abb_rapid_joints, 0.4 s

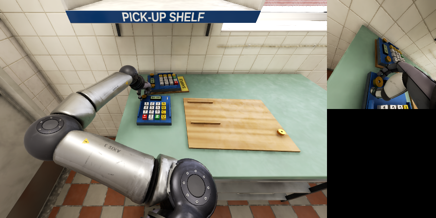R joints 108 -13 -84 104 71 -48 10, 380 -512 41, 6 1 -100, -12 -99 -1, 32, tips 12 17 104, 19 61 105, 5 62 105, -9 34 55. Torso joints 583. Base. Head -67 45. Camera 83 -76 459, 28 -65 -70, -92 -39 0
MoveAbsJ [108.0,-13.0,-84.1,104.1,71.3,-47.9,9.5], vmax, fine, tool0;
g_MoveTo 31.9;
Set_thumb [12.1,17.2,104.3];
Set_index [19.5,61.5,105.3];
Set_middle [5.5,62.0,105.3];
Set_ring [-8.6,33.7,54.7];
Set_torso [583.0];
Set_base [0.0,0.0,0.0];
Set_head [-66.9,44.6];

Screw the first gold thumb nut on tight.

MoveAbsJ [128.0,-1.3,-73.0,109.5,95.3,-47.3,-66.2], vmax, fine, tool0;
g_MoveTo 32.3;
Set_thumb [12.2,17.0,104.3];
Set_middle [5.5,62.1,105.4];
Set_ring [-8.6,33.5,54.7];
Set_base [-0.1,0.1,0.0];
